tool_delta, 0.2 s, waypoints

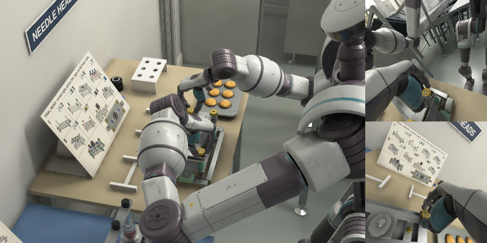R 2 1213 1540, -1 100 1, -87 -1 49, 20, tips 19 38 152, 34 79 154, 9 78 154. L 32 1215 1308, -1 100 0, -81 0 -59, 20, tips 24 -38 152, 33 -78 154, 9 -79 153. Base. Camera 1349, -2 64 77, 100 3 0

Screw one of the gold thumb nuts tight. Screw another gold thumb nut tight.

R500501499500500500485t505512497i499496499m500496499 L499499499500500491486t500499500m500500499 B500500500
